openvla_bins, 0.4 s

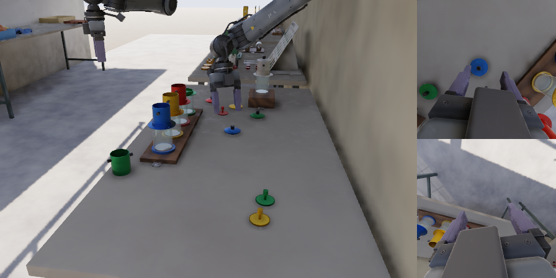R -392 -301 1233, 0 91 41, -36 -38 85, 94. L 65 -103 1159, 10 99 12, -95 14 -29, 68. Base. Camera 469, 0 -91 -41

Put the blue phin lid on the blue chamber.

128 128 128 128 128 128 255 142 143 139 123 129 126 184 128 128 128
